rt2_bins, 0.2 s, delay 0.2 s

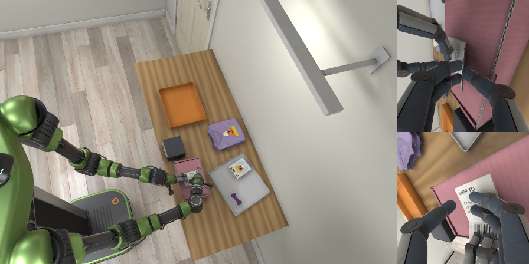R 690 2 907, 24 51 -83, -35 -75 -56, 20, tips 0 -19 146, 12 18 146, -12 18 147. L 614 5 895, 83 -4 -55, -55 3 -83, 0, tips 0 6 144, 12 -7 146, -12 -6 147. Base. Camera 413 -317 2368, 23 35 -91, 94 -32 12

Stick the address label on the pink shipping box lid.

0 128 128 122 128 128 128 215 128 128 128 128 128 128 128 128 128 128 128 128 128 128 128 255 128 128 128 128 128 128 128 128 128 128 128 128
